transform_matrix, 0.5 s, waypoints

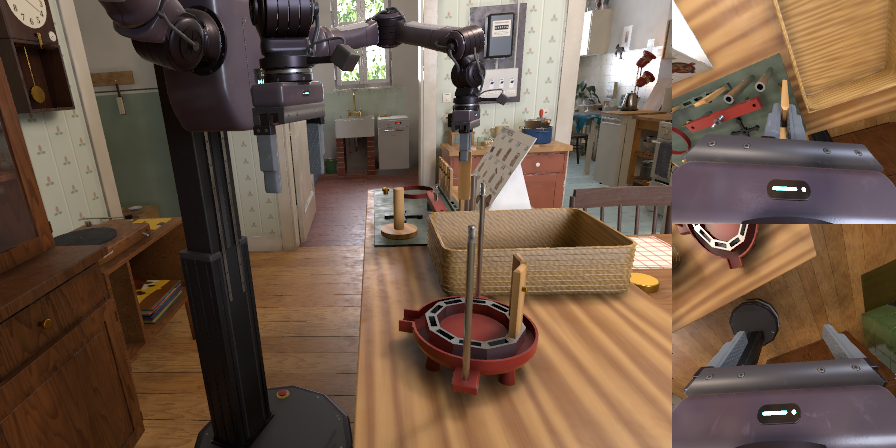R 392 -350 337, 0 0 -100, 0 -100 0, 110. L 522 314 254, 0 0 -100, -10 -99 0, 9. Base. Camera 687 -842 447, -42 85 -31, 91 42 -6
right matrix: 1.000 0.000 -0.002 0.392 0.000 -1.000 -0.002 -0.350 -0.002 0.002 -1.000 0.337; gripper: 0.110
left matrix: 0.995 -0.102 -0.003 0.522 -0.102 -0.995 -0.004 0.314 -0.002 0.004 -1.000 0.254; gripper: 0.009
base: 0.000 0.000 0.000

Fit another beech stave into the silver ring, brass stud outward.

right matrix: 1.000 0.000 -0.002 0.392 0.000 -1.000 -0.001 -0.351 -0.002 0.001 -1.000 0.337
left matrix: 0.901 -0.434 -0.003 0.611 -0.434 -0.901 0.001 0.267 -0.003 0.001 -1.000 0.259; gripper: 0.000
